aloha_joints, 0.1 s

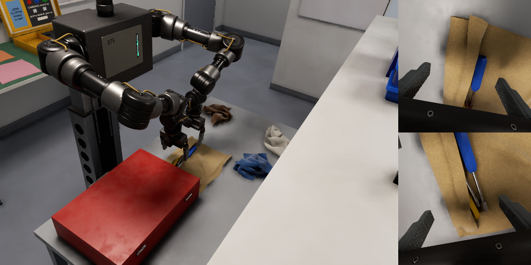R joints 84 6 -112 106 -60 -13 98, 409 -13 62, 0 15 -99, 100 -1 0, 106. L joints 84 20 -115 116 -58 -16 90, 400 105 61, -1 -16 -99, 100 -1 0, 106. Torso joints 796. Base. Camera 1002 -835 941, -40 69 -60, 83 55 7
[1.475, 0.352, -2.001, 2.025, -1.020, -0.280, 1.579, 0.97, 1.467, 0.105, -1.962, 1.847, -1.053, -0.227, 1.705, 0.96, 0.796, 0.000, 0.000, 0.000]

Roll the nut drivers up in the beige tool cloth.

[1.466, 0.351, -2.004, 2.015, -1.016, -0.284, 1.568, 0.97, 1.457, 0.104, -1.967, 1.832, -1.047, -0.230, 1.691, 0.96, 0.795, 0.000, 0.000, -0.001]
